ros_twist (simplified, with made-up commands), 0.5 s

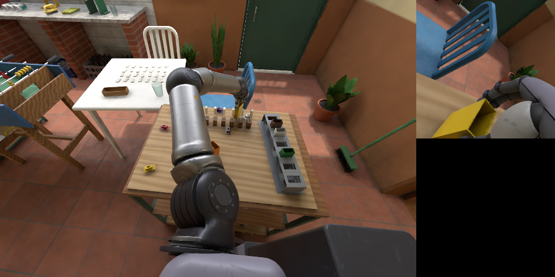R -51 -724 885, 1 0 -100, -49 -87 -1, 40, tips 13 12 104, 20 65 105, 5 65 105, -8 34 51. Base. Head -85 52. Camera 56 -79 1420, 5 -61 -79, -100 -9 0

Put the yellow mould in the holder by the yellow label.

twist: {linear: {x: -0.030, y: 0.048, z: 0.211}, angular: {x: 0.00, y: -0.01, z: -0.33}}
gripper: {position: 0.026}
thumb: {thumb_x: 0.000, thumb_y: 0.000, thumb_z: 0.000}
index: {index_x: 0.000, index_y: 0.000, index_z: 0.000}
middle: {middle_x: 0.000, middle_y: 0.000, middle_z: 0.000}
ring: {ring_x: 0.000, ring_y: 0.001, ring_z: -0.006}
cmd_vel: {linear: {x: 0.000, y: 0.000}, angular: {z: 0.000}}
head: {pan: 0.00, tilt: 0.00}
